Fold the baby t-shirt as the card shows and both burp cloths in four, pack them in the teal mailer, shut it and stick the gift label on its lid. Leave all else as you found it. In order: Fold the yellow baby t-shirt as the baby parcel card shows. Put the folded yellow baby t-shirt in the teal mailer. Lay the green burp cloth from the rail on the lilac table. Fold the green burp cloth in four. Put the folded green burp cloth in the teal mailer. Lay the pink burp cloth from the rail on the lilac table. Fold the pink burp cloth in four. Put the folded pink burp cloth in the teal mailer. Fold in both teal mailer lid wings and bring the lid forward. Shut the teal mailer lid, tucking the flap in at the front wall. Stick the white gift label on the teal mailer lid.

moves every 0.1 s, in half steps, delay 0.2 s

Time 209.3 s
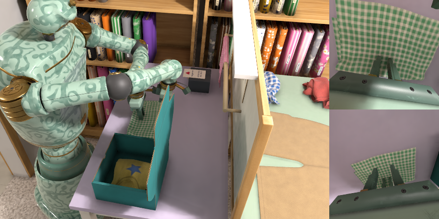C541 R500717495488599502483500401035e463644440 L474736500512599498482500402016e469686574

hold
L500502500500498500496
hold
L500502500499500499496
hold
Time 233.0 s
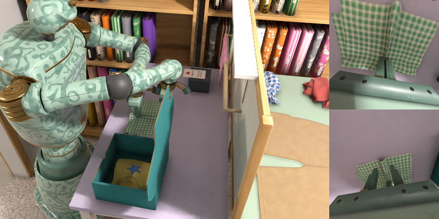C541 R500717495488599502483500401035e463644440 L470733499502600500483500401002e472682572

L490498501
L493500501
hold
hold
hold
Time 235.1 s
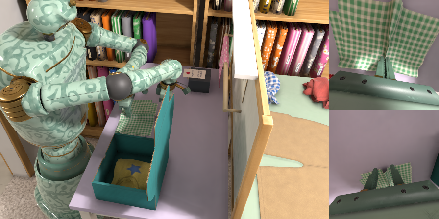C541 R500717495488599502483500401035e463644440 L459735501502600500483500401002e471684573

hold
L500500500
hold
L499502501
L499502501
L500504500
hold
L499502499500500500510
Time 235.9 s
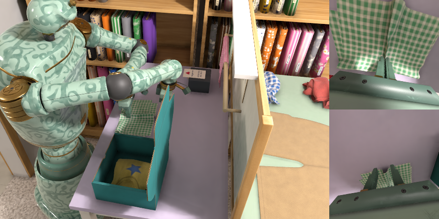C541 R500717495488599502483500401035e463644440 L459736501502600500483500401002e470685573

L499502499500500500507
hold
L499500501
L499500501500500500509
hold
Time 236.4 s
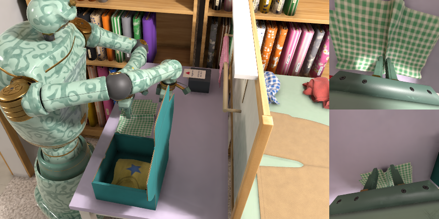C541 R500717495488599502483500401035e463644440 L459736501502600500483500401009e470685573

hold
L499498499
L499496499500500500509
L500500500
L500502500500500500509
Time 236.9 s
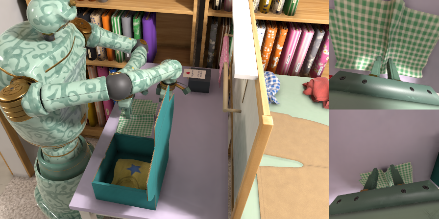C541 R500717495488599502483500401035e463644440 L459736501502600500483500401027e471685573

hold
L500502500500500500509
hold
hold
hold
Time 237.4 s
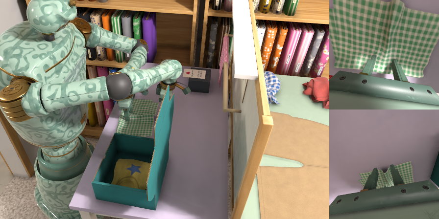C541 R500717495488599502483500401035e463644440 L459736501502600500483500401044e470685573

R496500499499500499503 L499496499501500499497
R489502497500500497500 L497488497
R482502493500498497500 L497478494499498499500
R477504491500498497500 L497472492499498499500
R473504490499498496500 L497472489500498497500
R472506489499498496500 L496478487
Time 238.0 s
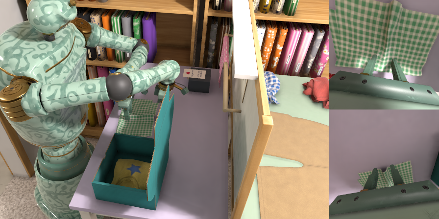C541 R498718494489599502484500401035e463642436 L459733500503600499484500401041e473682571

R470508482499498496500 L494488480500496497500
R469512477500496497500 L492494472499494499500
R468514470500494497500 L490496459499494499500
R466516463500494494500 L487498450500494497497e513502442
R466518460500496494500 L486498446500494497497e511504435
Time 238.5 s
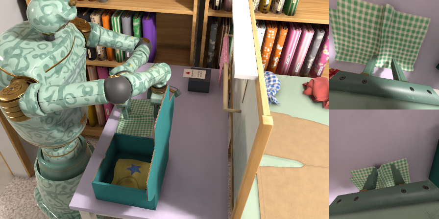C541 R491720490493600501486500401038e464640427 L458729495505600499487500401041e476679563

R468520462499496496500 L486498446500494497500e510500436
R473520465499496496500 L489498452500494497500e509498443
R479518470499496496500 L489498460499494499500
R483520475500496497500 L490502467
R487520479 L493508473
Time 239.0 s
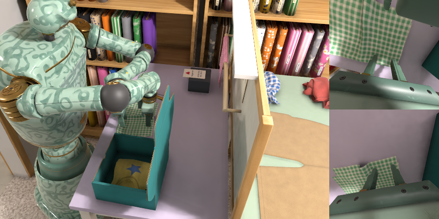C541 R483725480498600500490500400038e463639417 L455729482507600500492501400038e479679548

R489520483499498499500 L494514477
R490518484499498499500 L494514480
R492516489 L494512486
R494510492 L497510492
R497504497500498500500 L499506496
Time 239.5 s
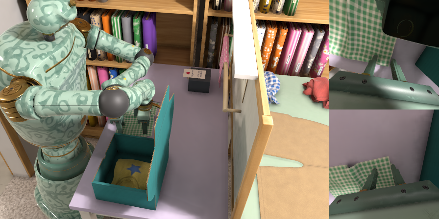C541 R480731475500600500493500400038e463641414 L453732476507600500493500400038e478682542

hold
hold
R500500500
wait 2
L500500500
R500502500 L500502500
R500504500 L500504500
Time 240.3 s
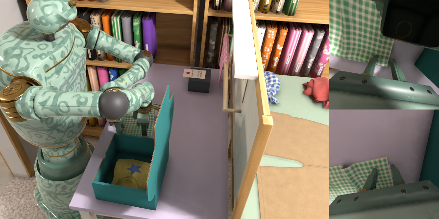C541 R480732474500600500494500400038e463641414 L453733475507600500493500400038e477682542

R497506500 L499506501
R497504500 L499506501
R499504501 L500504500
R500504500 L500504500
R500506500 L500504500
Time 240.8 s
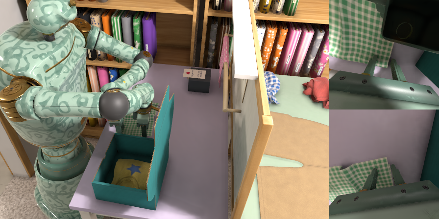C541 R480733475500600500493500400038e463642414 L453734475507600500493500400038e477684542

R500504500 L500504500
R500504500 L500504500
R499504499 L500504500
R497506500 L500504500
R497506500500500500495 L500506500500500500494
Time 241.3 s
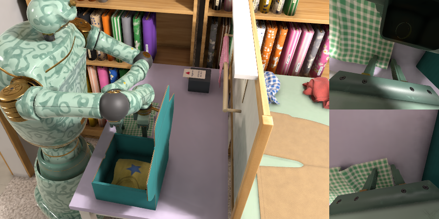C541 R480735474500600500494500400038e463643414 L453736475507600500493500400038e476684542

hold
R499506499
hold
hold
R499504499
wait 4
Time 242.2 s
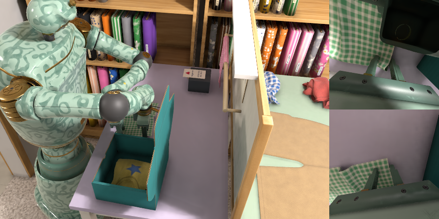C541 R480735475500600500494500400033e463644414 L453736475507600500493501400032e476685542

hold
R499506499
hold
R499504499
hold
hold
L499504499
hold
hold
R499506499
hold
R499504499
hold
hold
hold
R499506499
hold
R499504499
hold
hold
hold
R499506499
hold
hold
R499504499
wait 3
R499506499
hold
hold
R499504499
R499504499499500499494 L500502500500500500494
hold
L499504499
hold
R499506499499502501494 L499504501499500499493
hold
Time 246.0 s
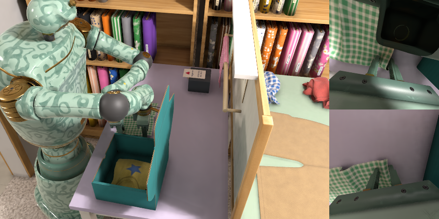C541 R480735475501600500494500400027e463644414 L453736475507600500493501400027e476684542

hold
hold
R499506496499500501494 L499504499499500501495
hold
R500504497
